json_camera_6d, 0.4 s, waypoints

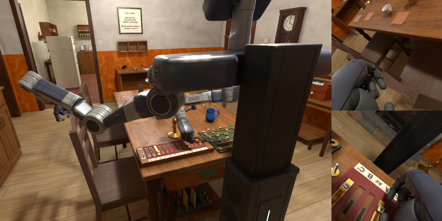R 128 181 1071, 3 94 35, 39 31 -87, 14, tips 18 26 107, 18 67 108, 7 44 70, -10 41 62, -22 40 55. L -482 44 904, 2 93 36, -16 36 -92, 13, tips 17 -27 107, 17 -67 108, 6 -43 74, -10 -40 66, -21 -39 60. Base. Camera 1375, -1 -93 -36
{"right": {"position": [0.128, 0.181, 1.071], "rotation": [0.920, -0.162, 0.357, 0.391, 0.311, -0.866], "gripper": 0.014, "thumb": [0.018, 0.026, 0.107], "index": [0.018, 0.067, 0.108], "middle": [0.007, 0.044, 0.070], "ring": [-0.010, 0.041, 0.062], "little": [-0.022, 0.040, 0.055]}, "left": {"position": [-0.482, 0.044, 0.904], "rotation": [0.986, 0.040, -0.161, -0.165, 0.361, -0.918], "gripper": 0.013, "thumb": [0.017, -0.027, 0.107], "index": [0.017, -0.067, 0.108], "middle": [0.006, -0.043, 0.074], "ring": [-0.010, -0.040, 0.066], "little": [-0.021, -0.039, 0.060]}, "base": [0.000, 0.000, 0.000]}

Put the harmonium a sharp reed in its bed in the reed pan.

{"right": {"position": [0.174, 0.135, 1.121], "rotation": [0.998, 0.006, -0.058, -0.056, 0.352, -0.934], "gripper": 0.014, "thumb": [0.018, 0.026, 0.106], "index": [0.018, 0.067, 0.108], "middle": [0.007, 0.044, 0.073], "ring": [-0.010, 0.041, 0.065], "little": [-0.021, 0.039, 0.060]}, "left": {"position": [-0.482, 0.044, 0.904], "rotation": [0.986, 0.041, -0.161, -0.165, 0.361, -0.918], "gripper": 0.013, "thumb": [0.017, -0.027, 0.107], "index": [0.017, -0.067, 0.108], "middle": [0.006, -0.044, 0.074], "ring": [-0.010, -0.040, 0.066], "little": [-0.021, -0.039, 0.060]}, "base": [0.000, 0.000, 0.000]}
